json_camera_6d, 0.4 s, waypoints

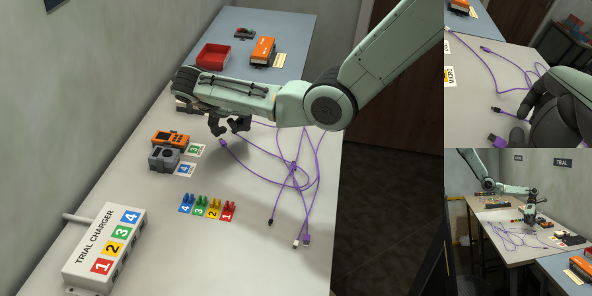R 20 -46 1225, -1 68 73, 86 -37 35, 6, tips 22 39 128, 24 74 130, 8 53 90, -13 48 79. Base. Camera 1620, 1 -78 -62
{"arm": {"position": [0.020, -0.046, 1.225], "rotation": [-0.503, -0.636, 0.584, 0.864, -0.366, 0.346], "gripper": 0.006, "thumb": [0.022, 0.039, 0.128], "index": [0.024, 0.074, 0.130], "middle": [0.008, 0.053, 0.090], "ring": [-0.013, 0.048, 0.079]}, "base": [0.000, 0.000, 0.000]}

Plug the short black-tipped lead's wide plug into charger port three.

{"arm": {"position": [0.013, -0.024, 1.220], "rotation": [-0.310, -0.678, 0.667, 0.951, -0.239, 0.199], "gripper": 0.005, "thumb": [0.022, 0.039, 0.128], "index": [0.024, 0.074, 0.130], "middle": [0.007, 0.053, 0.090], "ring": [-0.013, 0.048, 0.079]}, "base": [0.000, 0.000, 0.001]}
